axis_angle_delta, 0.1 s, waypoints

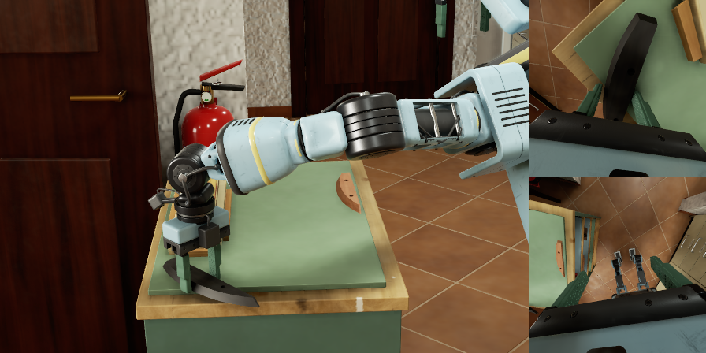R 431 21 333, 0 0 -100, 0 -100 0, 110. L 143 798 25, 1 -1 -100, 29 -96 2, 54. Base. Camera -1172 1282 737, 85 -40 -35, -44 -90 -3

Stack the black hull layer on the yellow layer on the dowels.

right position: 0.0 0.0 0.0
left position: -0.3 0.0 0.0; rotation: -0.94 -0.35 0.00 3.5
base: 0.0 0.0 0.0
